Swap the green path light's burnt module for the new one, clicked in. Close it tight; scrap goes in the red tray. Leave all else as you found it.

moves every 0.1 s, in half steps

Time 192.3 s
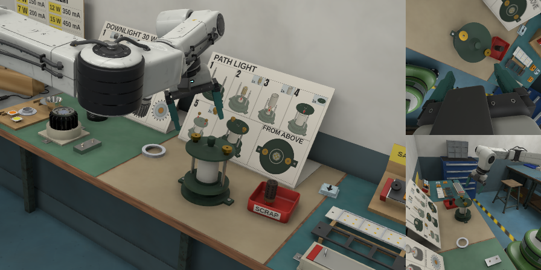C526 R511617507530595509594469514094e473563421

hold
hold
hold
hold
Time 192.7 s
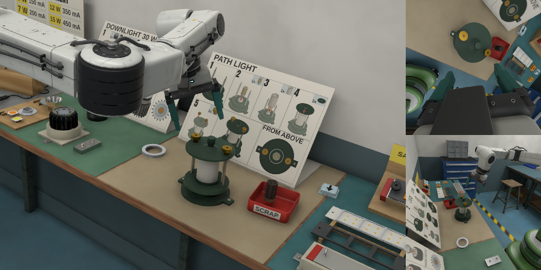C526 R511617507530595509594469514094e473563421

done
